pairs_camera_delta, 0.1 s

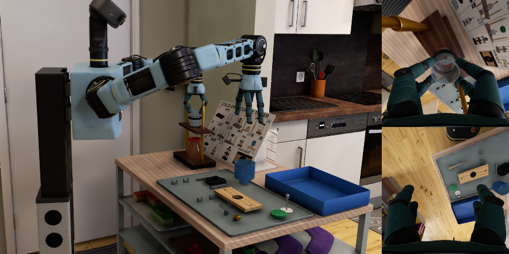R 185 -38 1455, -3 97 23, -18 -23 96, 112, tips 19 -66 131, 19 66 131, -19 66 131, -19 -66 131. L 22 -80 2182, -3 97 23, 100 4 -8, 36, tips 18 26 131, 19 -26 131, -19 -26 131, -19 25 131. Base. Camera 1509, 3 -97 -23

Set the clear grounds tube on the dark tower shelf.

R: position x=+0 y=+0 z=+0 thumb thumb_x=+0 thumb_y=+0 thumb_z=+0 index index_x=+0 index_y=+0 index_z=+0 middle middle_x=+0 middle_y=+0 middle_z=+0 ring ring_x=+0 ring_y=+0 ring_z=+0 | L: position x=-1 y=+12 z=+3 rotation rx=+0.1 ry=+0.0 rz=-0.1 grip=-15 thumb thumb_x=+0 thumb_y=-11 thumb_z=-3 index index_x=+2 index_y=+19 index_z=-6 middle middle_x=+2 middle_y=+20 middle_z=-7 ring ring_x=+2 ring_y=-19 ring_z=-6 | base forward=+0 left=+0 turn_left=+0.0
